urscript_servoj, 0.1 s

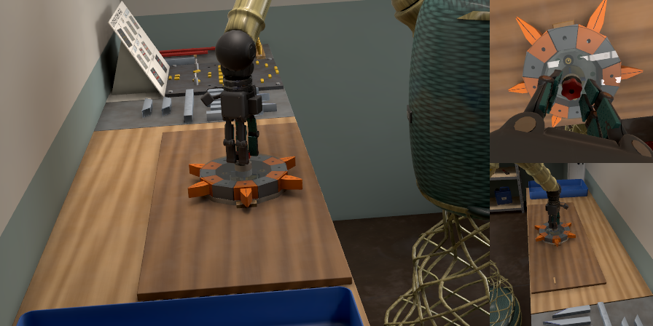R joints 142 1 44 112 -37 -45 84, 586 122 103, 0 1 -100, -34 -94 -1, 43. Torso joints 555. Camera 440 1735 704, 8 -93 -36, -100 -6 -6
servoj([2.4795, 0.0124, 0.7696, 1.9467, -0.6411, -0.7935, 1.4684])
rq_move(157)
set_torso([0.555])

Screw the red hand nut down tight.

servoj([2.3960, 0.0882, 0.8565, 1.9431, -0.7891, -0.8756, 1.0857])
